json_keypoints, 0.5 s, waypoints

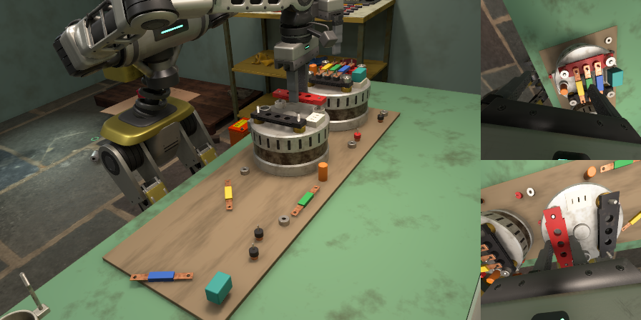R 452 35 992, 0 1 -100, 2 -100 -1, 32. L 390 270 1032, 0 0 -100, 88 -48 0, 110. Base. Camera 890 -689 1338, -56 64 -52, 79 61 -10
{"right": {"points": [452.3, 33.8, 1112.4, 451.8, 60.5, 992.6, 452.9, 8.9, 992.2]}, "left": {"points": [390.1, 270.3, 1152.0, 447.1, 238.6, 1032.1, 333.3, 301.5, 1031.9]}, "base": [0.0, 0.0, 0.000]}

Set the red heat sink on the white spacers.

{"right": {"points": [452.5, 34.9, 1096.4, 451.9, 56.5, 976.3, 452.8, 12.9, 976.4]}, "left": {"points": [390.0, 269.7, 1151.1, 447.0, 238.0, 1031.2, 333.3, 301.0, 1031.0]}}
